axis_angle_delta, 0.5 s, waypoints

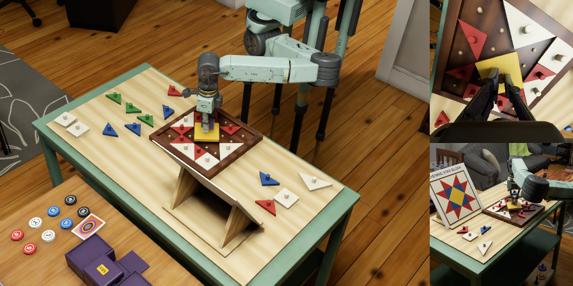R 601 76 897, 0 0 -100, 89 46 0, 10. Base. Camera 1541 945 2038, -54 -48 -69, -68 73 3

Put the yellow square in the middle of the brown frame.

position: -0.1 0.0 -0.9; rotation: 0.02 0.00 1.00 2.0; gripper: 0.7
base: 0.0 0.0 0.0
